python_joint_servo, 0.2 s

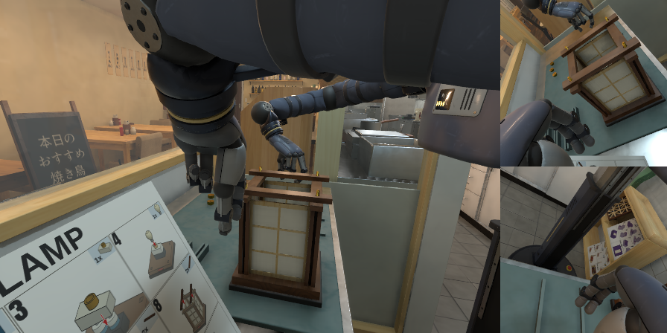R joints 67 60 -81 100 113 -92 -107, 391 -273 150, -1 0 -100, -81 58 1, 39, tips 15 20 125, 23 74 126, 6 73 125, -10 40 66, -21 39 59. L joints 72 55 -69 90 111 -76 -59, 521 230 244, 0 0 -100, 0 100 0, 20, tips 15 -29 124, 24 -65 125, 6 -64 125, -10 -40 66, -21 -39 60. Torso joints 765. Base. Camera 482 520 380, 4 -97 -24, -100 -5 2
right.servo_j([1.164, 1.052, -1.408, 1.739, 1.968, -1.604, -1.875])
right.gripper.move(0.039)
right.move_thumb(0.015, 0.020, 0.125)
right.move_index(0.023, 0.074, 0.126)
right.move_middle(0.006, 0.073, 0.125)
right.move_ring(-0.010, 0.040, 0.066)
right.move_little(-0.021, 0.039, 0.059)
left.servo_j([1.258, 0.962, -1.202, 1.577, 1.943, -1.331, -1.038])
left.gripper.move(0.020)
left.move_thumb(0.015, -0.029, 0.124)
left.move_index(0.024, -0.065, 0.125)
left.move_middle(0.006, -0.064, 0.125)
left.move_ring(-0.010, -0.040, 0.066)
left.move_little(-0.021, -0.039, 0.060)
torso.move(0.765)
base.move(0.000, 0.000, 0.000)

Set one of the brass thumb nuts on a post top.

right.servo_j([1.136, 1.069, -1.471, 1.670, 1.907, -1.624, -2.090])
right.move_index(0.023, 0.075, 0.126)
right.move_little(-0.022, 0.039, 0.059)
left.move_thumb(0.015, -0.029, 0.125)
left.move_index(0.023, -0.064, 0.126)
left.move_ring(-0.010, -0.040, 0.065)
left.move_little(-0.021, -0.039, 0.059)
